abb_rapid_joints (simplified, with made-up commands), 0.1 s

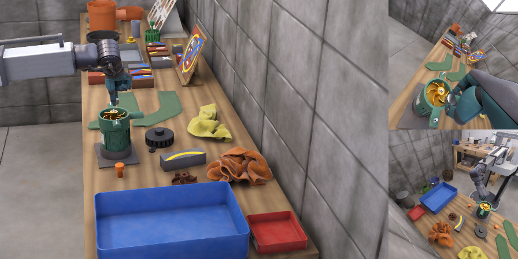R joints -14 93 173 36 -82 -74, 674 269 235, 0 0 -100, 6 100 0, 2, tips 15 32 121, 16 65 123, 7 33 70, -8 29 64, -17 31 57. Torso joints 699. Base. Camera 981 -1387 990, -2 89 -46, 100 3 1
MoveAbsJ [-13.8,93.2,172.6,35.6,-82.3,-74.0], v10, fine, tool0;
g_MoveTo 2.1;
Set_thumb [15.2,31.9,121.4];
Set_index [16.4,65.3,122.7];
Set_middle [7.0,32.7,69.9];
Set_ring [-7.5,28.9,64.0];
Set_little [-17.1,31.1,56.5];
Set_torso [699.5];
Set_base [0.0,0.0,0.0];

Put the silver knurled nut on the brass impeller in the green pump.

MoveAbsJ [-16.1,92.3,187.1,36.5,-85.4,-79.7], v600, fine, tool0;
g_MoveTo 0.0;
Set_thumb [17.2,48.9,115.3];
Set_index [18.2,48.5,117.6];
Set_middle [7.0,32.4,70.3];
Set_ring [-7.8,28.7,63.6];
Set_little [-16.7,31.1,57.1];
Set_base [0.0,-0.1,0.0];
